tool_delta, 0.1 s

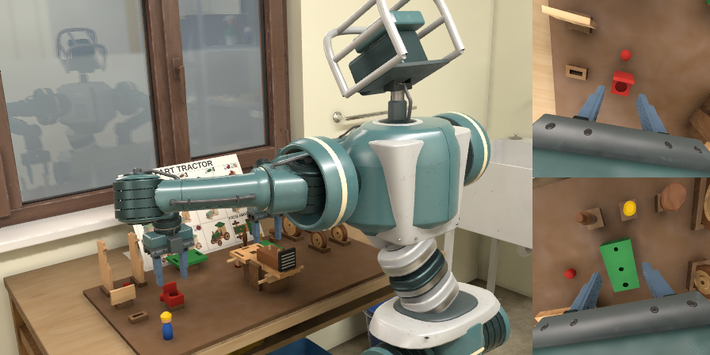R -20 571 1488, 0 100 0, 80 0 60, 67. L -252 547 1193, 0 100 0, 81 0 59, 53. Base. Camera 640, -1 25 97, 100 4 0

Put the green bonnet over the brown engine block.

R500500512 L500500500 B500500500
